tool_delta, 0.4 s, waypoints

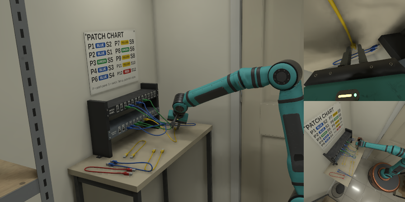R 106 575 1741, -13 79 60, -96 -24 12, 20. Camera 599, -1 23 97, 100 6 0

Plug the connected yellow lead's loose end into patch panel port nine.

R502500505500499500480
